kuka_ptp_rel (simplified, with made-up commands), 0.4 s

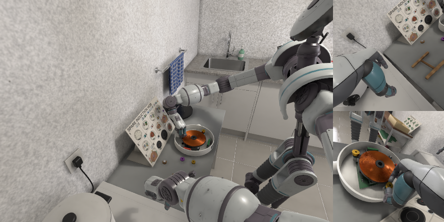R joints 62 28 -66 79 92 -89 -94, 605 -61 826, 1 -1 -100, -73 68 -2, 8, tips 24 37 133, 26 78 134, 9 53 89. L joints 28 93 -44 115 71 -27 14, 522 501 954, 1 0 -100, -95 31 -1, 50, tips 21 -10 153, 21 -106 155, 8 -54 93. Torso joints 550. Base. Camera 301 879 1702, 33 -76 -56, -93 -37 -4

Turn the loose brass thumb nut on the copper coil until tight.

R: PTP_REL {A1 -7.39, A2 7.82, A3 4.81, A4 12.40, A5 -10.02, A6 22.45, A7 37.87}
R: GRIP(0.0)
R: SET_thumb({thumb_x 0.1, thumb_y 1.1, thumb_z 0.4})
R: SET_index({index_x 0.2, index_y -1.5, index_z 0.3})
R: SET_middle({middle_x 0.0, middle_y 0.5, middle_z -5.2})
L: PTP_REL {A1 -0.04, A2 -0.14, A3 -0.01, A4 -0.28, A5 0.38, A6 0.02, A7 -0.46}
L: GRIP(49.4)
